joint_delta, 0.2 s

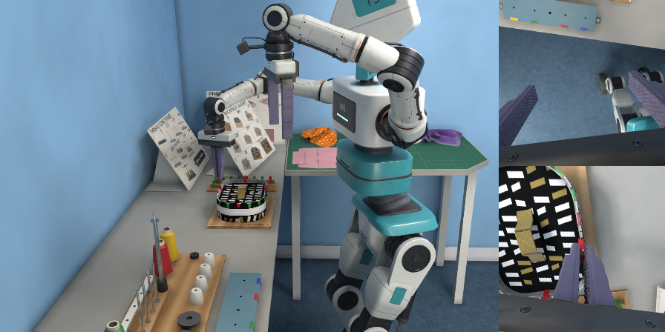R joints 99 39 -105 83 98 -83 -14, 533 -238 141, 0 0 -100, 83 -55 0, 7. L joints 150 43 -124 76 -53 111 -153, 430 329 463, 0 0 -100, 0 -100 0, 128. Torso joints 376. Base. Camera 705 1496 790, -15 -93 -34, -98 18 -4

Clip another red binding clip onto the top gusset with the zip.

R498462498483503510432493 L500500500499500501500500 B500500500
